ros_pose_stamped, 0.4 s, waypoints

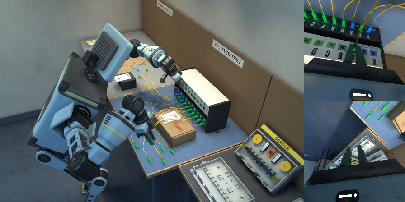R 447 -418 272, 37 -10 -92, 29 96 1, 19. L 664 166 168, 46 16 -88, -33 95 0, 11. Base. Camera 391 -1278 1149, 5 79 -61, 100 -6 0
right_pose: {position: {x: 0.4472, y: -0.4179, z: 0.2718}, orientation: {x: 0.146, y: 0.970, z: -0.023, w: 0.196}}
right_gripper: {position: 0.0194}
left_pose: {position: {x: 0.6639, y: 0.1661, z: 0.1683}, orientation: {x: -0.161, y: 0.955, z: 0.041, w: 0.246}}
left_gripper: {position: 0.0106}
base: {forward: 0.0000, left: 0.0000, turn_left: 0.000}

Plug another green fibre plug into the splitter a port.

right_pose: {position: {x: 0.4490, y: -0.4171, z: 0.2713}, orientation: {x: 0.146, y: 0.970, z: -0.023, w: 0.195}}
left_pose: {position: {x: 0.6615, y: 0.1648, z: 0.1670}, orientation: {x: -0.163, y: 0.952, z: 0.044, w: 0.256}}
left_gripper: {position: 0.0000}
base: {forward: 0.0005, left: 0.0002, turn_left: 0.000}
